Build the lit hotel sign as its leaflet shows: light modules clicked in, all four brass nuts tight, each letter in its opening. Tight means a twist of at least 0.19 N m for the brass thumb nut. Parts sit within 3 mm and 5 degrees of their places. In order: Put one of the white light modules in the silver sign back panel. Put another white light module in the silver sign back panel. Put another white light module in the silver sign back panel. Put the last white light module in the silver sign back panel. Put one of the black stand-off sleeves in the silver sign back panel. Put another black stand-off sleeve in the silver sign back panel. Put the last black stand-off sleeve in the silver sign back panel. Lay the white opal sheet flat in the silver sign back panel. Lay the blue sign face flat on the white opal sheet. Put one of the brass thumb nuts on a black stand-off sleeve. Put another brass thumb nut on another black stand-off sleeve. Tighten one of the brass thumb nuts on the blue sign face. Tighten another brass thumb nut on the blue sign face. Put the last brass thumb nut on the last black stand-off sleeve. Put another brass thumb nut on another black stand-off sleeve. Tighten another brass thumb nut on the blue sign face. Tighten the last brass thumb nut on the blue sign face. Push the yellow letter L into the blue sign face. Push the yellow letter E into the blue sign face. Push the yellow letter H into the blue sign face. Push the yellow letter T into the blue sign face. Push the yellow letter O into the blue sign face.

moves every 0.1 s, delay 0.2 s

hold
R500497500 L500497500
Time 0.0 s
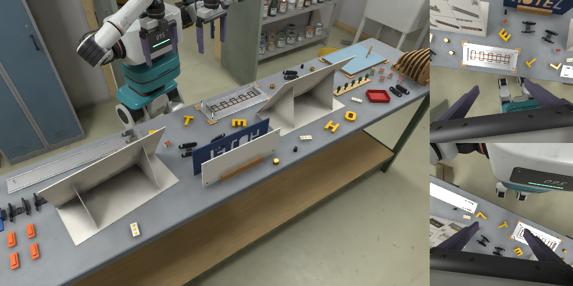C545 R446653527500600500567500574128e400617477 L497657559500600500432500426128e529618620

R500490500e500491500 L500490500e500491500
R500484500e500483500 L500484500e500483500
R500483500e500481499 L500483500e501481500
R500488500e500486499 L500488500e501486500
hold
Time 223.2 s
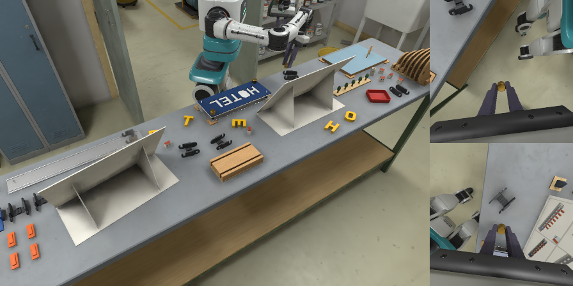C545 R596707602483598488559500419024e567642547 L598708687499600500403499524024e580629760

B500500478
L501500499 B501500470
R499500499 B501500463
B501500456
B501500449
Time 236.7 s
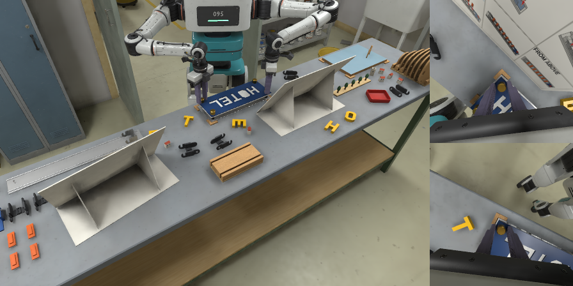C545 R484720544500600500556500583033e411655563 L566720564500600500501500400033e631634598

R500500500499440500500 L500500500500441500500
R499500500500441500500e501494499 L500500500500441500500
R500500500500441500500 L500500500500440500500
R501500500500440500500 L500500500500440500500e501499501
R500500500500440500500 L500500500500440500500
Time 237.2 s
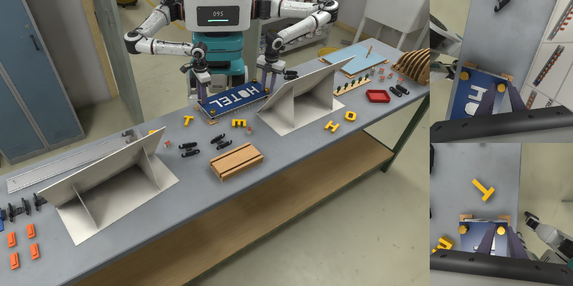C545 R483721544500600500449500586033e411653563 L566720564500600500590500457033e631635598

R500500500500440500500 L500500500500440500500
R500500500500440500500e499495500 L500501500500440500500e498499499
R500500500500442500479 L500500500500442500480
R500499500500461500500 L500500500500461499500
R500500500500484499500 L500500500500484499500
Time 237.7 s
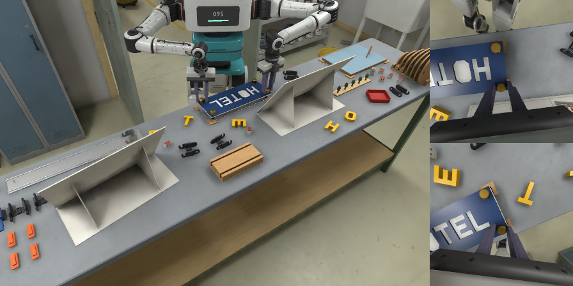C545 R484721544500600500400500491033e411651562 L566721564500600500578500563033e631635598

R501500500500497499500 L500500500500497500500
hold
hold
R501500500500502500500 L500500501500502500500
R501500500500520500500 L500500501500521500500
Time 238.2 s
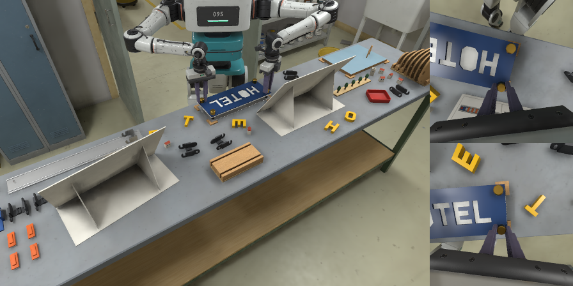C545 R483721544500600500405500467024e411651562 L566720564500600500560500580024e631635598

R501500500500544500500 L500500501500544500500
R500500500500557500500e500501500 L500500501500557500500e500498500
R500500500500560500500 L500500501500560500500
R500500500500560500500 L500500501500560500500
R500500500500560500500 L500500501500560500500e501499501
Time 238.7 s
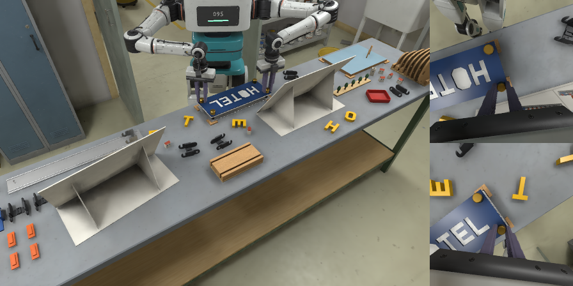C545 R483721544500600500405500532024e411651562 L566720564500600500596500527024e631635598

R500500500500560500500 L500500501500560500500
R500500500500560500500 L500500501500561500500
R500500500500560500500e500502500 L500500501500560500500e498498499
R500500500500560500500 L500500501500560500500
R500500501500560500500 L500500501500560500500
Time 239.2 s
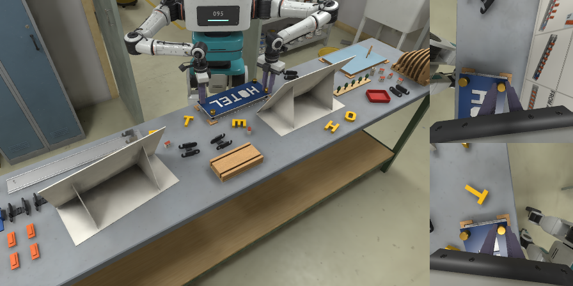C545 R484721544500600500488500599024e411654563 L566721564500600500566500425024e631635598

R500500501500559500500 L500500501500560499500
R500500501500559500500e500502500 L500500501500560499500e499498498
R500500501500560500500 L500500501500560500500
R500500501500560500500 L500500501500560500500
R500500501500560500500 L500500501500559500500e500499500
